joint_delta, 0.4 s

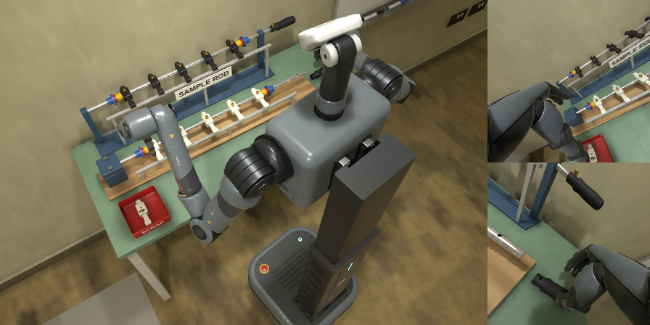R joints 2 45 -2 76 46 -44 0, 533 -552 85, 0 0 -100, 99 -13 0, 46, tips 17 16 123, 26 78 125, 6 78 125, -13 40 66. L joints 8 20 13 137 24 -109 8, 468 337 372, 0 0 -100, -100 0 0, 96, tips 17 13 122, 29 -106 123, 6 -107 125, -18 -107 121. Torso joints 834. Base. Camera -323 515 1390, 44 -30 -85, -63 -78 -4

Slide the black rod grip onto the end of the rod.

R512492488470508519478501t500500500i500500500m500499499 L500500500499500500500500 B500500500
